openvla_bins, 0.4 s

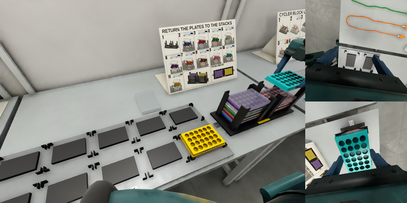R 501 -88 521, 0 73 68, 36 64 -68, 80. L -495 184 213, -1 74 67, -31 -64 71, 104. Base. Head -18 43. Camera 444, 0 -73 -68

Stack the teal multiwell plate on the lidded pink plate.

129 131 131 128 128 128 162 128 128 128 128 128 128 241 128 128 128 128 128
